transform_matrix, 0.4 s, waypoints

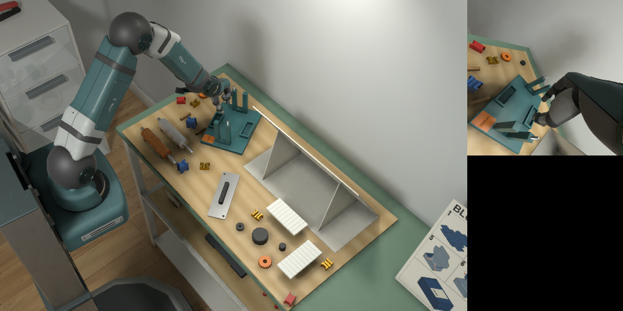R 597 180 156, 10 -16 -98, 84 54 0, 18, tips 15 24 125, 16 70 125, 6 43 74. Base. Camera -35 -896 1467, 32 53 -78, 84 -55 -2
matrix: -0.526 0.844 0.104 0.597 0.828 0.536 -0.162 0.180 -0.193 0.001 -0.981 0.156; gripper: 0.018; thumb: 0.015 0.024 0.125; index: 0.016 0.070 0.125; middle: 0.006 0.043 0.074
base: 0.000 0.000 0.000

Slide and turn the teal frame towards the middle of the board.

matrix: -0.554 0.824 0.122 0.701 0.805 0.567 -0.173 0.221 -0.212 0.003 -0.977 0.149; gripper: 0.017; index: 0.015 0.070 0.125; middle: 0.006 0.043 0.075
